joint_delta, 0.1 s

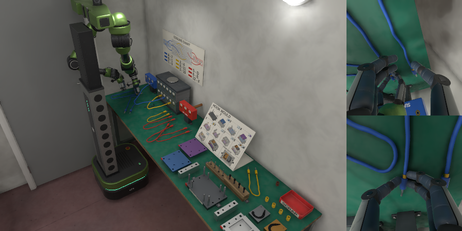R joints -62 33 31 -18 -100 -18, 337 178 835, 8 0 -100, 9 100 1, 9, tips 0 -14 143, 12 13 144, -12 10 146. L joints -8 -46 114 -57 -47 -74, 249 268 881, 33 -2 -95, 50 85 15, 28, tips 0 23 146, 12 -22 146, -12 -22 146. Torso joints 792. Base. Camera -582 -1905 2150, 44 69 -57, 84 -54 -1

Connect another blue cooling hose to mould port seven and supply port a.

R501444627495439472492t500523488i500485494m500479490 L497500501500497502501t500501500i500500500m500500500 B500500500
